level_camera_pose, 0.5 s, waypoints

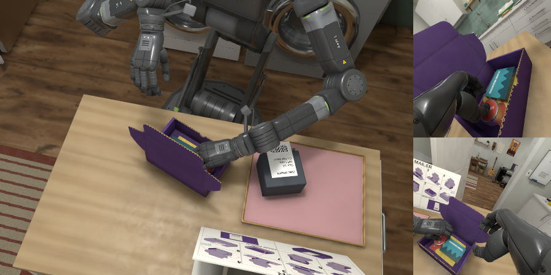R -73 876 636, 24 94 -24, -38 -14 -92, 40, tips 15 20 124, 21 74 125, 4 74 125, -12 75 122, -28 77 109. L 37 1118 530, -35 94 -5, 92 35 15, 24, tips 15 -29 123, 21 -69 125, 4 -69 126, -12 -70 122, -27 -72 109. Base. Camera 1988, 4 87 48, 100 -5 0
R482719409524594476462486408040t500500500i500500500m500500500r500500500l500500500 L509779383465594495592535515024t500500500i500500500m500500500r500500500l500500500 B500500500

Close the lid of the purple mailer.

R478720385523592467446484417040 L510782383466594495593535515035t500511502i500501500
